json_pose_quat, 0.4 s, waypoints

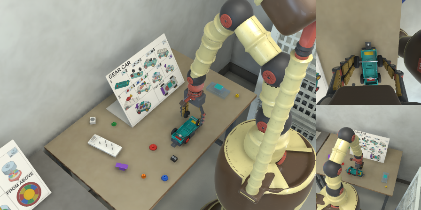R 413 -53 71, -1 0 -100, -100 4 1, 88. Base. Camera -193 903 1446, 43 -50 -75, -76 -64 -1
{"arm": {"position": [0.413, -0.053, 0.071], "rotation": [0.001, 0.691, -0.723, -0.002], "gripper": 0.088}, "base": [0.000, 0.000, 0.000]}

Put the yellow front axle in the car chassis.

{"arm": {"position": [0.412, -0.053, 0.064], "rotation": [0.002, 0.699, -0.715, -0.003], "gripper": 0.078}}
